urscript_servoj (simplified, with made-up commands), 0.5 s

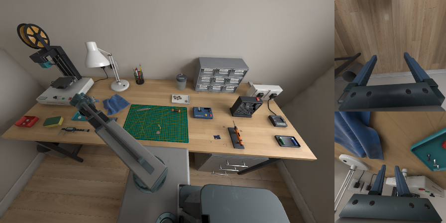R joints 35 73 73 -27 -54 26, 564 -634 55, 27 -63 -72, 82 55 -18, 26. L joints 0 162 180 0 -90 0, 793 170 -11, 0 0 -100, 0 100 0, 80. Torso joints 519. Camera -32 -76 684, 4 -63 -78, -100 -7 0
right: servoj([0.6103, 0.073, 0.073, -0.4668, -0.9454, 0.4544])
right: rq_move(173)
left: servoj([0.0003, 0.162, 0.180, -0.0008, -1.5715, -0.0003])
left: rq_move(0)
set_torso([0.519])

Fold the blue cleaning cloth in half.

right: servoj([0.7452, 0.082, 0.082, -0.1946, -0.9876, 0.2262])
